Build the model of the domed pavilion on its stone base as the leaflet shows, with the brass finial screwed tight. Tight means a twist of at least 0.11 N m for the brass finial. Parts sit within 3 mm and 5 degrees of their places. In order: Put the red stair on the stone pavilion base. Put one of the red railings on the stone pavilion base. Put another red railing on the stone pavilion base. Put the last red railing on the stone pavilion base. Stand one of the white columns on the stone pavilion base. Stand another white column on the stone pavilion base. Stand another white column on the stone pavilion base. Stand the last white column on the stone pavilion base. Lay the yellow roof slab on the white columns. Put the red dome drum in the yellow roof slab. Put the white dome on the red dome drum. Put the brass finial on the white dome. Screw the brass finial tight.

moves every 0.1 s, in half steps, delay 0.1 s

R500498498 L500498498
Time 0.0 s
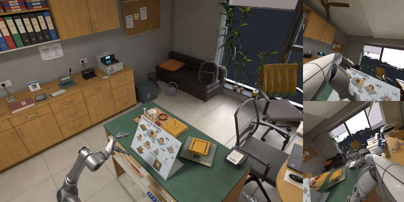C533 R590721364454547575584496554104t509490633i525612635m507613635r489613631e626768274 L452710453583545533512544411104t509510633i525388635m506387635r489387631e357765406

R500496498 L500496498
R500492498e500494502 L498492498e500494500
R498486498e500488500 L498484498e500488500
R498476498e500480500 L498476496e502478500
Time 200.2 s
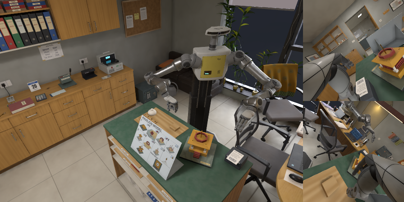C533 R533737573497600491589499455025t514522634i516578635m507546580r489543571e488704669 L651733505471591470562542566104t509510633i525388635m506387635r489387631e748701594

R432514591502500504500t500500499
R432514591498500506500t500500499
R434516593494502506500
R434518593490502506500
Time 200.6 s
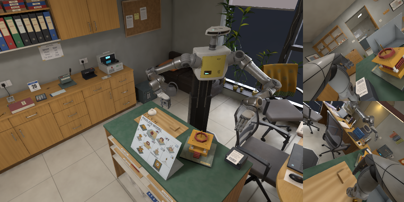C533 R518740591495599491589501454026t514521634i516580635m507547580r489543572e492700691 L651733505471591470562542566104t509510633i525388635m506387635r489387631e748701594

R434520593486500509500
R434520593482500511500
R436526591480500511500e572510589
R438532589480500509500e574514577
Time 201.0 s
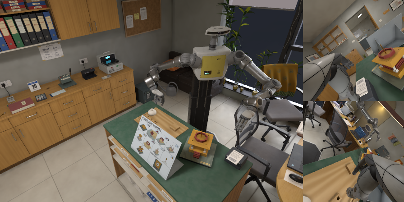C533 R505743610490598481589500454026t514521634i516580635m507547580r489543572e504700712 L651733505471591470562542566104t509510633i525388635m506387635r489387631e748701594

R446538581484500509500e567514561
R451542570486502509500e566532539
R461552556490502506500e563552517
R472560543492500504500e548548504
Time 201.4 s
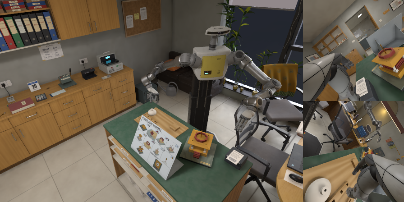C533 R493751625484594469589500454026t514521634i516580635m507547580r489543572e519704725 L651733505471591470562542566104t509510633i525388635m506387635r489387631e748701594

R483566529e532534499
R491564516
R496552508
R500536504
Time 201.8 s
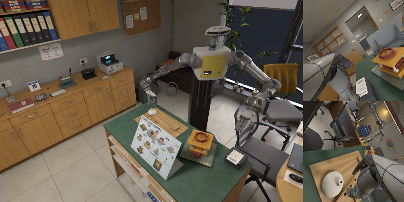C533 R489763631483592465589499454026t514521634i516580635m507547580r489543572e526712725 L651733505471591470562542566104t509510633i525388635m506387635r489387631e748701594

R502516502
R502504502
hold
hold
hold
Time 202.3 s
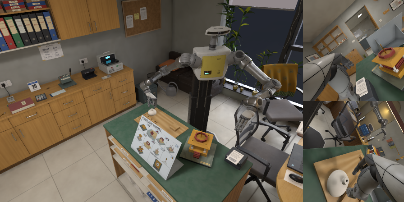C533 R488769632482592466589500454026t514521634i516580635m507547580r489543572e527714724 L651733505471591470562542566104t509510633i525388635m506387635r489387631e748701594

hold
R502498502
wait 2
R504506502498500500500
R504514502
R502522502
R500524502
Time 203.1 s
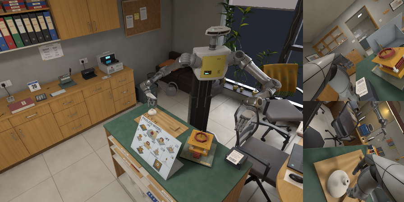C533 R489770632482592465589500454026t514521634i516580635m507547580r489543572e528715724 L651733505471591470562542566104t509510633i525388635m506387635r489387631e748701594

R502520502
R502514502
R502506502
hold
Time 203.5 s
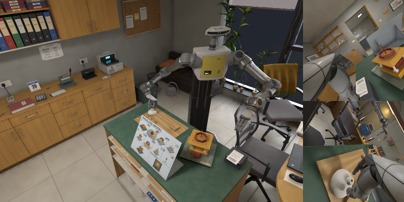C533 R489775631482592465589499454026t514521634i516580635m507547580r489543572e529716723 L651733505471591470562542566104t509510633i525388635m506387635r489387631e748701594

hold
Rt500501500i500499500
Rt501504500i500495500
hold
Rt501504500i500495500
Rt501503500i500495500
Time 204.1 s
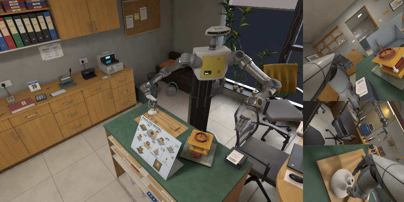C533 R489775631482592465589500454021t514524634i516576635m507547580r489543572e529716723 L651733505471591470562542566104t509510633i525388635m506387635r489387631e748701594

Rt501503500i500495500
Rt501503500i500495500
Rt501503500i500495500
Rt500503500i500495500
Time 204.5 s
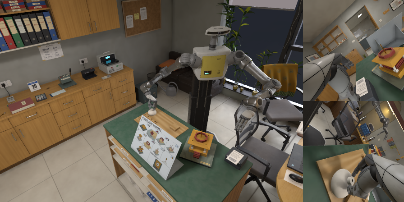C533 R489775631482592465589500454015t515528634i517571635m507547580r489543572e529716723 L651733505471591470562542566104t509510633i525388635m506387635r489387631e748701594

Rt500503500i500495500
Rt501503501i500499500
Rt500501500i500496499
Rt500508498i501490497m500500498r500500498
Rt501514496i503484495m500500496r500500497
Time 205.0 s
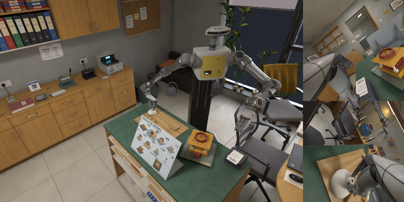C533 R489775631482592465589500454011t515530634i516567636m507547580r489543572e529716723 L651733505471591470562542566104t509510633i525388635m506387635r489387631e748701594

Rt501517495i503483494r500500497
Rt502518495i503483494m500500497r500500497
Rt501518495m500500497r500500497
Rt501517495m500500497r500500497
Rt501517495m500500497r500500497
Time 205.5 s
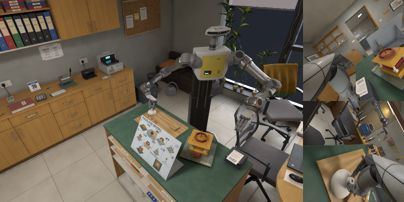C533 R489775631482592465589500454009t515531634i517565635m507547575r489543567e529716723 L651733505471591470562542566104t509510633i525388635m506387635r489387631e748701594

Rt501517495m500500497r500501497
R502486502t501517495m500500497r500501497
R502470502t501517495m500500497r500501497
R504448500t501517495m500501497
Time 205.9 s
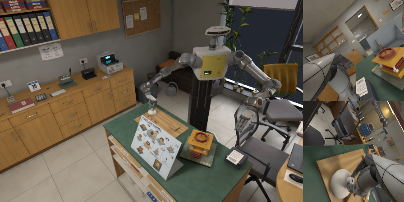C533 R489774631482592465589500454009t515531634i517565635m507547571r489544563e529716723 L651733505471591470562542566104t509510633i525388635m506387635r489387631e748701594

R506432496t501517495r500501498
R511420487500500500500t501517495
R519418479502500498500t501517495m500501499r500502499
R529420469504500498500t501517495
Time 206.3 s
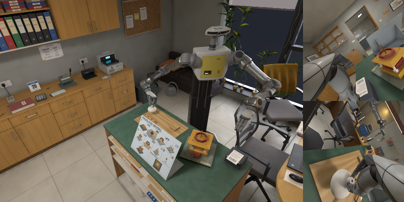C533 R490762630482592466589500454009t515531634i517565635m507548568r489545561e526711726 L651733505471591470562542566104t509510633i525388635m506387635r489387631e748701594

R536426458506500498500t501517495e463486482
R544434446508500496500t502517495
R549440436512500493500t502517495
R555446429516498493500t502517495
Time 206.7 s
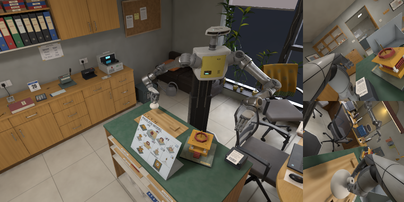C533 R497747621484594470589501453010t515531634i517565635m507549568r489547560e518707723 L651733505471591470562542566104t509510633i525388635m506387635r489387631e748701594

R559452427516498491500t502517495
R561458425518500491500t502517495
R560460423518500491500t502517495
R562462421516500491500t502517495
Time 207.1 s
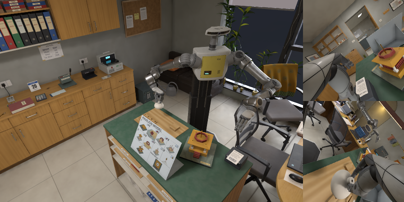C533 R508737607489598482589502454010t515531634i517565635m507549568r489547560e503703708 L651733505471591470562542566104t509510633i525388635m506387635r489387631e748701594

R564464421512500491500t502517495
R564466421508500492500t502517495e457494390
R566468419504498494500t502517495
R566470419502498494500t502517495
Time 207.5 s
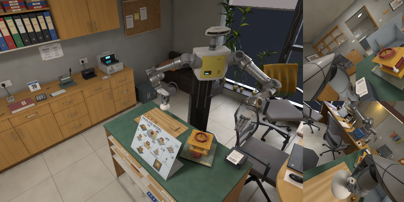C533 R521731590494600492589502454010t515531634i517565635m507549568r489547560e490700687 L651733505471591470562542566104t509510633i525388635m506387635r489387631e748701594

R566470419t502517495
R568472419494500496500t502517495
R570472419490498498500
R570474421488498499500e505510398
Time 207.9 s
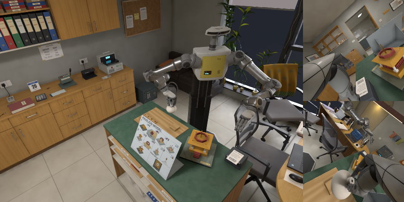C533 R534725573496600493589501455010t515531634i517565635m507549568r489547560e485697664 L651733505471591470562542566104t509510633i525388635m506387635r489387631e748701594

R570474421486498499500e513516397
R570478419484498499500e519520401
R570478419482498501500e526522403
R570480419480498503500
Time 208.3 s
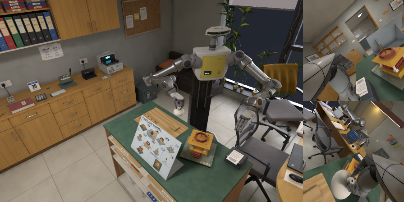C533 R547721555496599486590498456010t515531634i517565635m507549568r489547560e486699644 L651733505471591470562542566104t509510633i525388635m506387635r489387631e748701594

R572480419478498503500
R574482418478500505500
R574482418480500507500
R574484418482500509500e563524397
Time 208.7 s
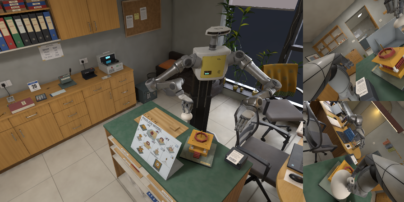C533 R561717538493596474590495457010t515531634i517565635m507549568r489547560e493703624 L651733505471591470562542566104t509510633i525388635m506387635r489387631e748701594

R574486418486500509500e569520399
R570488423490502508500e570512405
R565492429492502508500
R553500441
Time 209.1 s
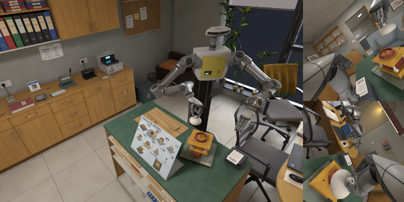C533 R575715520486593467590498456010t515531634i517565635m507549568r489547560e505705604 L651733505471591470562542566104t509510633i525388635m506387635r489387631e748701594

R544508454498500504500
R529522469
R521532481
R512534491
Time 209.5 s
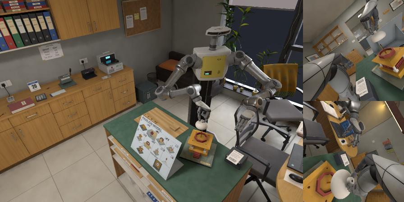C533 R583717510483592466590501456010t515531634i517565635m507549568r489547560e515706594 L651733505471591470562542566104t509510633i525388635m506387635r489387631e748701594

R504528500
R500516502
hold
R502498504
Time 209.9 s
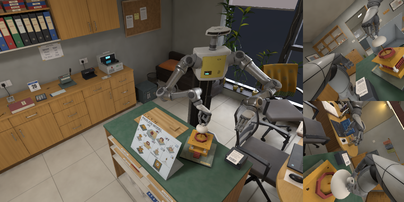C533 R584723508483592466590500456010t515531634i517565635m507549568r489547560e516709595 L651733505471591470562542566104t509510633i525388635m506387635r489387631e748701594

R502498504498500500500
hold
hold
hold
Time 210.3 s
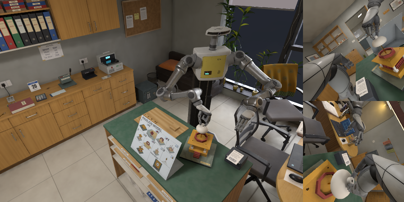C533 R584723508483592465590500456010t515531634i517565635m507549568r489547560e516709595 L651733505471591470562542566104t509510633i525388635m506387635r489387631e748701594

hold
hold
R502498502500500498500
R500502502
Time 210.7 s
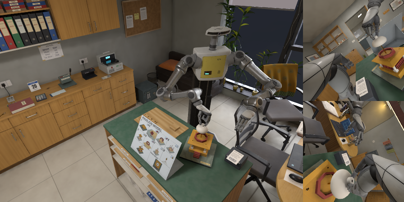C533 R584723508483592465590500456010t515531634i517565635m507549568r489547560e516709595 L651733505471591470562542566104t509510633i525388635m506387635r489387631e748701594

R498504504502500498500
R498504504502500498500
R500504504
R500504504
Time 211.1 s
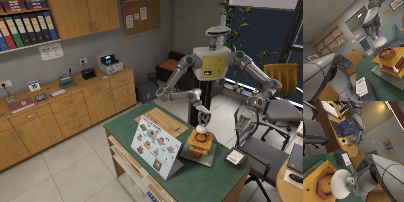C533 R584724508484593466590499456010t515531634i517565635m507549568r489547560e516710596 L651733505471591470562542566104t509510633i525388635m506387635r489387631e748701594

R500506502
R500508502
R502512504
R502518504
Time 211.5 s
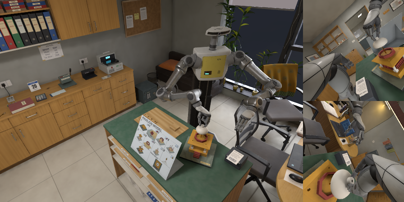C533 R584726508485593466590499456010t515531634i517565635m507549568r489547560e516711596 L651733505471591470562542566104t509510633i525388635m506387635r489387631e748701594

R500524502
R500528502
R500530504
R500532504
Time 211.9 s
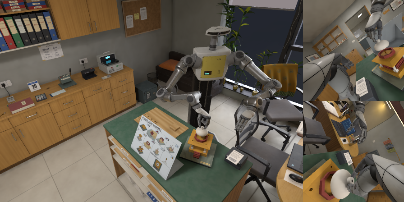C533 R584731508484593466590499456010t515531634i517565635m507549568r489547560e516713598 L651733505471591470562542566104t509510633i525388635m506387635r489387631e748701594

R500530502
R502528502
R502522504
R502516504
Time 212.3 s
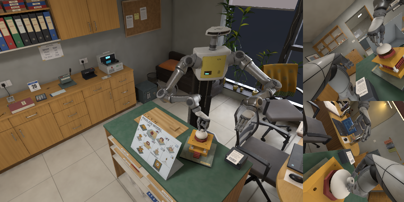C533 R584738508485593466590499456010t515531634i517565635m507549568r489547560e517716600 L651733505471591470562542566104t509510633i525388635m506387635r489387631e748701594

hold
R500500502
Rt503518495i502484495
hold
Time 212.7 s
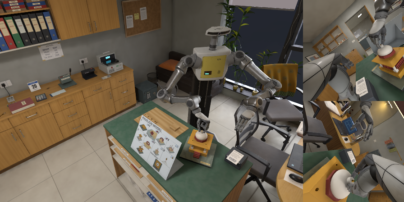C533 R584740508485593466590499456010t515531634i517565635m507549568r489547560e518717601 L651733505471591470562542566104t509510633i525388635m506387635r489387631e748701594

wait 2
Rt502513496i502487496
Rt501504499i501496499
Rt500499500i500501500
hold
Rt500499500
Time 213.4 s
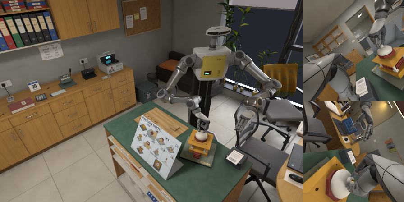C533 R584740508485593466590499456012t515530634i517568636m507549568r489547560e517717601 L651733505471591470562542566104t509510633i525388635m506387635r489387631e748701594

R502496502i500501500
R502486502t500497500i500503500
R500474504t499493500i499508500m500499503r500499503
R498462504t498490500i499511500m500499505r500499506
R496460506i500509499m499499509r500499506e499488488
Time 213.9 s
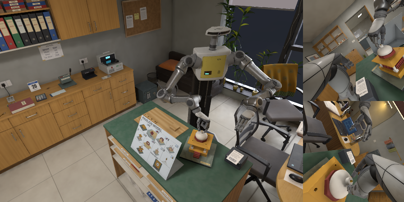C533 R584738508485593466590499456017t515527634i516571636m507548568r489547561e517716600 L651733505471591470562542566104t509510633i525388635m506387635r489387631e748701594

R484464511t499497500m499499508r500499506
R475470517t500501500m500500506r500498505
R475476517m500500504r500498504
R483482513
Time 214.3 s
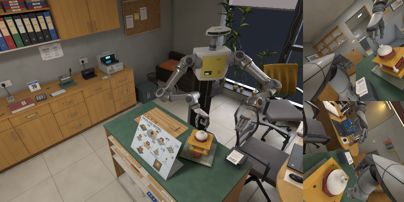C533 R581731510484593465590499456027t514520634i516580635m507547578r489545569e514713600 L651733505471591470562542566104t509510633i525388635m506387635r489387631e748701594

R490490506
hold
hold
hold
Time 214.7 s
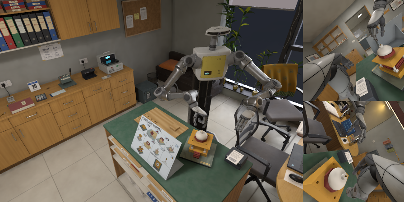C533 R579729511485593466590499456026t514521634i516580635m507547580r489543571e512712602 L651733505471591470562542566104t509510633i525388635m506387635r489387631e748701594

hold
Rt499497501i500505502m500500505
Rt498487502i502515503m499504523
Rt496477501i506523501m498528546
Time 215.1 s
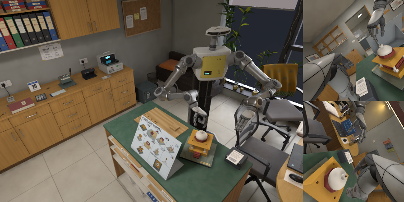C533 R579729511485593466590499456030t513520635i516584636m507547583r489543571e512712601 L651733505471591470562542566104t509510633i525388635m506387635r489387631e748701594

Rt496474498i508524498m498553548
Rt497481497i507517497m501553530
Rm502540509
Rm502520500
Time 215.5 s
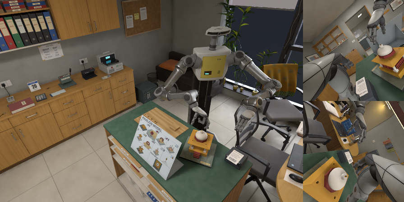C533 R579729511485593466590499456097t509492634i525611635m505599636r489543571e512712601 L651733505471591470562542566104t509510633i525388635m506387635r489387631e748701594

hold
R500496504t501504501i500498501m500497500
R500484504t501507500i500495500m500491500
R496474504t502510500i500491500m500488500
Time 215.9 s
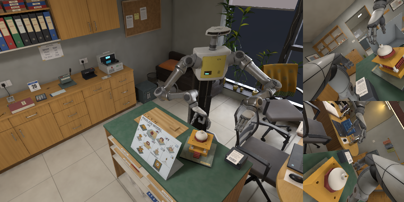C533 R579729511485593466590499456102t509492634i525611635m507610635r489543571e512712601 L651733505471591470562542566104t509510633i525388635m506387635r489387631e748701594

R486474509502502498500t502510500i500492499m500489500
R477482515502506496500t502510500m500489500
R459498526502508494500t502510500i500495499m500489500
R443512533504510492500t502511500i500492500m500489500
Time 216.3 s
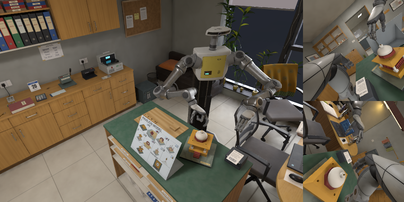C533 R575725513485593467589497454077t511505634i525601635m507595635r489543571e510710602 L651733505471591470562542566104t509510633i525388635m506387635r489387631e748701594

R426522541504512490500t502511500i500490500m500489500
R416524548503516488500t502511500i500489500m500489500
R408526552503518488500t502510500i500489500m500490500e460510592
R406526552504518490500t501509500i500489500m500495500
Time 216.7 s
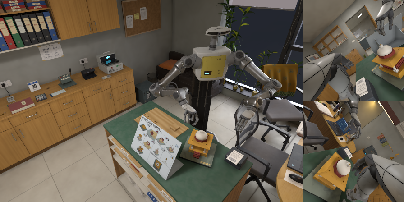C533 R560729522490595470583492445050t513518634i525588635m507581635r489543571e501710617 L651733505471591470562542566104t509510633i525388635m506387635r489387631e748701594

R408530550504520494500t500502500i500489500m500497500
R410530550506520496500t500501500i500496500
R412532550510520496500t500498500m501500500
R412532548512520497500t500503500i501500500m500498500
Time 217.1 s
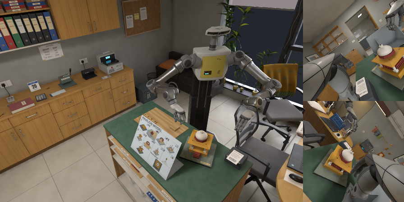C533 R541735532492596474574489434038t514523634i525578635m507577635r489543571e494711637 L651733505471591470562542566104t509510633i525388635m506387635r489387631e748701594

R414536546514520497500t500499500i500499500m500499500
R418538544518520495500i500501500m499500500e490492547
R422540542520518493500t500503500i500498500m500498500
R428542539520518491500t500501500i500499500m500501500
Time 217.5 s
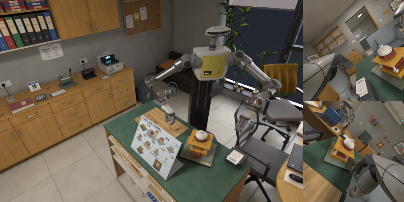C533 R523743542493599486564494423038t514523634i525578635m506576635r489543571e490708650 L651733505471591470562542566104t509510633i525388635m506387635r489387631e748701594

R435546533516516493500i500499500m500499500
R445552529514512493500t500505499i500498499m500498499r500500499
R459566524510508494500t500501500i500500501m500499500r500500501
R473578517508506496500t500504500i500498500m500498500r500500499
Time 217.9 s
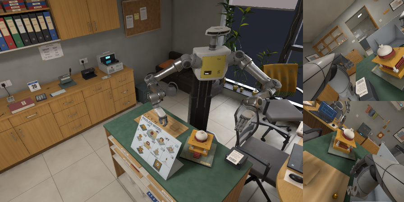C533 R510754549498600497556499417032t515527633i526576635m506574635r489543571e489707657 L651733505471591470562542566104t509510633i525388635m506387635r489387631e748701594

R485582513504504498500t500498501i500500501m500502501r500500501
R492574506
R498556506500502502500
R500536504
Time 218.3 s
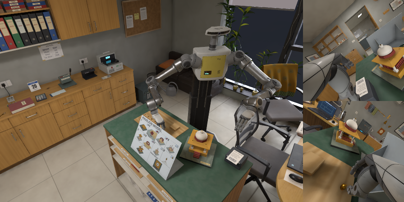C533 R507771551501600500554500416034t514526634i526576636m507575636r489543571e492712658 L651733505471591470562542566104t509510633i525388635m506387635r489387631e748701594

R502516502
R502504502
hold
hold
R500508502
